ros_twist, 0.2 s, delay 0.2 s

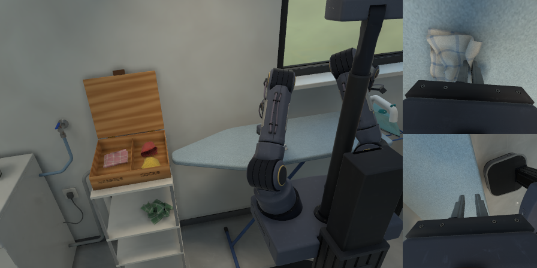R 389 -368 1042, 0 9 -100, -97 25 2, 22. L 485 9 893, 0 -2 -100, -10 99 -2, 7. Base. Camera -654 526 1745, 84 -13 -53, -20 -98 -7

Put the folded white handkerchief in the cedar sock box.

right_twist: {linear: {x: 0.000, y: 0.000, z: 0.000}, angular: {x: 0.00, y: 0.00, z: 0.00}}
right_gripper: {position: 0.022}
left_twist: {linear: {x: 0.003, y: -0.008, z: 0.019}, angular: {x: -0.02, y: 0.02, z: -0.03}}
left_gripper: {position: 0.004}
cmd_vel: {linear: {x: 0.000, y: 0.000}, angular: {z: 0.00}}
